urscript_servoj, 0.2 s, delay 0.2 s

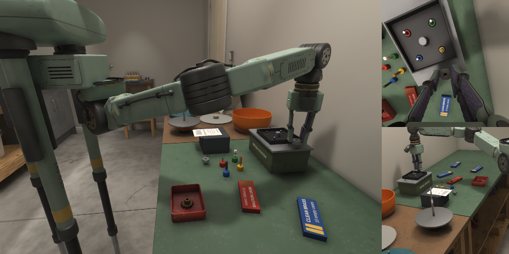R joints 43 106 -87 70 -76 98 -41, 829 -68 129, -1 0 -100, 94 -35 -1, 25. Torso joints 617. Base. Camera 431 -610 382, 9 93 -35, 99 -10 -2
servoj([0.7492, 1.8470, -1.5155, 1.2290, -1.3224, 1.7166, -0.7115])
rq_move(201)
set_torso([0.617])
set_base([0.000, 0.000, 0.0000])

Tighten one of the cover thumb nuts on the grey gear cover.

servoj([0.7487, 1.8882, -1.5730, 1.2308, -1.2704, 1.6735, 0.1510])
rq_move(221)
